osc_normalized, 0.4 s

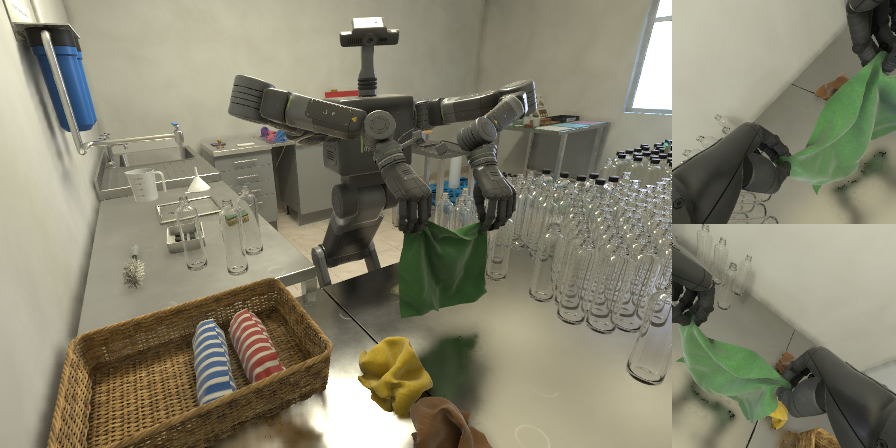R 526 -186 298, 0 4 -100, 100 8 0, 0, tips 15 47 121, 19 57 126, 4 54 124, -13 50 122, -27 53 109. L 538 9 264, -1 -5 -100, -98 20 0, 0, tips 16 -49 120, 22 -60 126, 4 -56 124, -13 -54 122, -28 -55 109. Base. Camera 1114 -633 604, -85 37 -38, 42 91 -4

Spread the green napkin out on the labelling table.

[0.000, 0.000, 0.000, 0.000, 0.000, 0.000, 1.00, 0.000, 0.000, 0.000, 0.000, 0.000, 0.000, 0.000, 0.000, 0.000, 0.000, 0.000, 0.000, 0.000, 0.000, 0.000, 0.000, 0.000, 0.000, 0.000, 0.000, 0.000, 1.00, 0.000, 0.000, 0.000, 0.000, 0.000, 0.000, 0.000, 0.000, 0.000, 0.000, 0.000, 0.000, 0.000, 0.000, 0.000, 0.000, 0.000, 0.000]
